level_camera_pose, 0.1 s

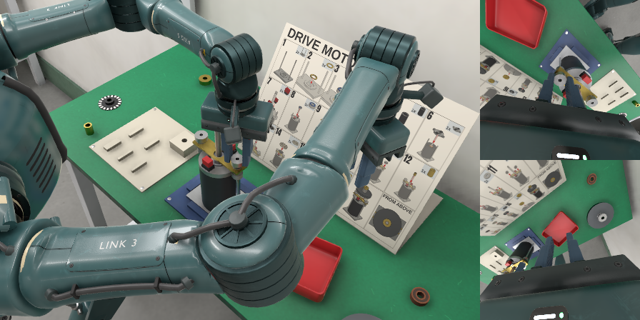R 178 541 489, -1 100 -1, 45 0 -89, 26. L -5 612 589, 0 100 1, -96 0 29, 23. Base. Camera 1587, 0 73 69, 100 0 0
R544635372499600499545500411026 L499653397500600501404500529023 B500500500

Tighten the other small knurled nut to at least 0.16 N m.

L499653397500600501430499572000
